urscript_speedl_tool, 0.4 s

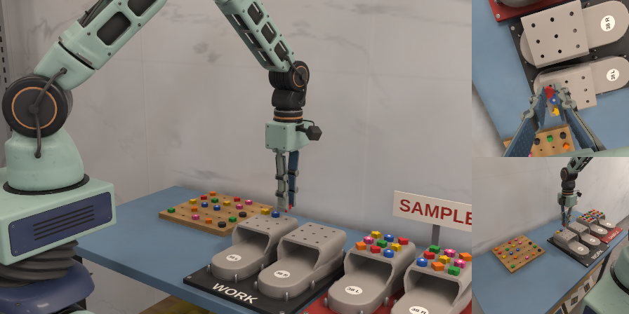R 114 400 1161, 0 100 -1, -61 -1 -79, 18. Base. Camera 536, 0 25 97, 100 1 0

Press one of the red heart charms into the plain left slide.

speedl(in_tool([-0.002, 0.000, 0.028, 0.00, 0.00, 0.00]), a=5)
rq_move(239)
set_base([0.000, 0.000, 0.000])
